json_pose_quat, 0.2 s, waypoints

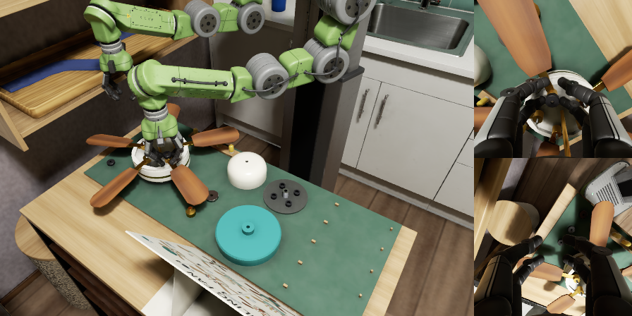R 554 -229 173, 0 1 -100, -81 59 0, 31, tips 19 -24 146, 18 23 147, -18 24 146, -18 -23 147. L 566 54 110, 0 0 -100, 91 -42 0, 11, tips 19 14 146, 18 -13 146, -18 -19 148, -18 18 147. Base. Camera 812 760 786, -41 -59 -69, -81 59 -3
{"right": {"position": [0.554, -0.229, 0.173], "rotation": [0.003, -0.452, 0.892, 0.002], "gripper": 0.031, "thumb": [0.019, -0.024, 0.146], "index": [0.018, 0.023, 0.147], "middle": [-0.018, 0.024, 0.146], "ring": [-0.018, -0.023, 0.147]}, "left": {"position": [0.566, 0.054, 0.110], "rotation": [0.002, -0.844, -0.536, -0.001], "gripper": 0.011, "thumb": [0.019, 0.014, 0.146], "index": [0.018, -0.013, 0.146], "middle": [-0.018, -0.019, 0.148], "ring": [-0.018, 0.018, 0.147]}, "base": [0.000, 0.000, 0.000]}

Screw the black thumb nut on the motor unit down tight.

{"right": {"position": [0.554, -0.228, 0.173], "ring": [-0.018, -0.023, 0.146]}, "left": {"position": [0.573, 0.048, 0.109], "rotation": [0.002, -0.949, -0.314, 0.000], "gripper": 0.019, "thumb": [0.019, 0.018, 0.147], "index": [0.018, -0.018, 0.147], "middle": [-0.018, -0.016, 0.147], "ring": [-0.018, 0.016, 0.148]}}
